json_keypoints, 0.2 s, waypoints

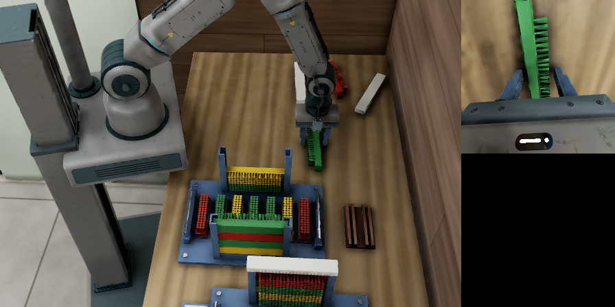R 527 -56 823, 0 0 -100, -97 23 1, 52. Base. Camera 166 -1020 1928, 8 65 -75, 98 -18 -4
{"arm": {"points": [527.7, -56.8, 943.3, 562.1, -64.4, 823.1, 492.3, -48.1, 823.5]}, "base": [0.0, 0.0, 0.000]}

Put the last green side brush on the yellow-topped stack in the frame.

{"arm": {"points": [526.4, -57.4, 938.3, 561.6, -64.9, 818.3, 491.8, -49.1, 818.2]}, "base": [0.1, 0.0, 0.000]}
